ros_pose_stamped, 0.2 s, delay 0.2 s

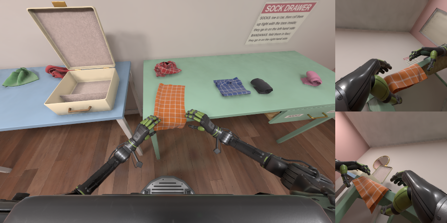R 450 -124 177, 45 83 -34, 17 30 94, 80, tips 15 -1 124, 21 94 125, 4 95 125, -13 95 122, -28 96 107. L 418 64 168, 67 -64 -37, -26 26 -93, 85, tips 15 3 124, 22 -97 126, 4 -97 125, -13 -97 122, -28 -97 106. Base. Head 0 52. Camera 96 -1 720, 62 0 -79, 0 -100 0
right_pose: {position: {x: 0.4497, y: -0.1237, z: 0.1768}, orientation: {x: 0.203, y: 0.793, z: 0.557, w: 0.140}}
right_gripper: {position: 0.0802}
right_thumb: {thumb_x: 0.0148, thumb_y: -0.0008, thumb_z: 0.1242}
right_index: {index_x: 0.0211, index_y: 0.0941, index_z: 0.1253}
right_middle: {middle_x: 0.0037, middle_y: 0.0947, middle_z: 0.1249}
right_ring: {ring_x: -0.0127, ring_y: 0.0949, ring_z: 0.1217}
right_little: {little_x: -0.0275, little_y: 0.0961, little_z: 0.1066}
left_pose: {position: {x: 0.4182, y: 0.0641, z: 0.1681}, orientation: {x: -0.322, y: 0.762, z: -0.514, w: 0.225}}
left_gripper: {position: 0.0851}
left_thumb: {thumb_x: 0.0145, thumb_y: 0.0031, thumb_z: 0.1241}
left_index: {index_x: 0.0216, index_y: -0.0971, index_z: 0.1256}
left_middle: {middle_x: 0.0039, middle_y: -0.0970, middle_z: 0.1251}
left_ring: {ring_x: -0.0125, ring_y: -0.0973, ring_z: 0.1218}
left_little: {little_x: -0.0281, little_y: -0.0975, little_z: 0.1060}
base: {forward: 0.0000, left: 0.0000, turn_left: 0.000}
head: {pan: 0.000, tilt: 0.907}

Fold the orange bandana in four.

right_pose: {position: {x: 0.4583, y: -0.1169, z: 0.1763}, orientation: {x: 0.202, y: 0.793, z: 0.558, w: 0.141}}
right_gripper: {position: 0.0801}
right_thumb: {thumb_x: 0.0149, thumb_y: -0.0004, thumb_z: 0.1243}
right_index: {index_x: 0.0207, index_y: 0.0935, index_z: 0.1252}
right_middle: {middle_x: 0.0038, middle_y: 0.0942, middle_z: 0.1249}
right_ring: {ring_x: -0.0127, ring_y: 0.0944, ring_z: 0.1217}
right_little: {little_x: -0.0273, little_y: 0.0961, little_z: 0.1066}
left_pose: {position: {x: 0.4247, y: 0.0599, z: 0.1693}, orientation: {x: -0.322, y: 0.762, z: -0.514, w: 0.225}}
left_gripper: {position: 0.0849}
left_thumb: {thumb_x: 0.0146, thumb_y: 0.0026, thumb_z: 0.1242}
left_index: {index_x: 0.0215, index_y: -0.0964, index_z: 0.1256}
left_ring: {ring_x: -0.0125, ring_y: -0.0968, ring_z: 0.1218}
left_little: {little_x: -0.0278, little_y: -0.0975, little_z: 0.1060}
base: {forward: 0.0001, left: -0.0001, turn_left: 0.000}
